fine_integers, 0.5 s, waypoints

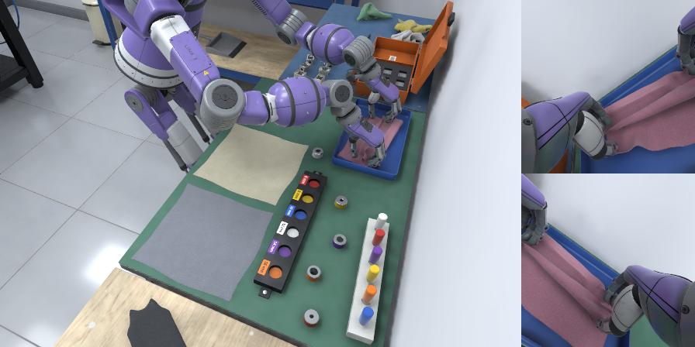R 630 -110 20, 4 0 -100, 100 0 4, 31, tips 15 22 124, 21 68 125, 4 67 125, -12 69 122. L 637 91 20, 4 0 -100, -100 0 -4, 30, tips 15 -27 124, 20 -72 125, 4 -71 125, -13 -69 122. Base. Camera 649 -899 731, -27 63 -73, 92 39 0
63002,-10978,2033,22024,22064,401,3059,1529,2194,12380,2133,6769,12511,361,6738,12511,-1236,6861,12173,63734,9084,1992,-22038,22023,-380,2967,1496,-2685,12390,2031,-7174,12484,355,-7130,12481,-1256,-6853,12153,0,0,0

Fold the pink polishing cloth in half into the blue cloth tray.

62724,-10997,1929,22015,22062,404,4273,1424,1546,12468,2134,7221,12512,359,7383,12512,-1239,7399,12176,63661,9070,1869,-22049,22029,-361,4360,1474,-1797,12464,2111,-7715,12562,415,-7839,12613,-1257,-7303,12155,-17,9,0
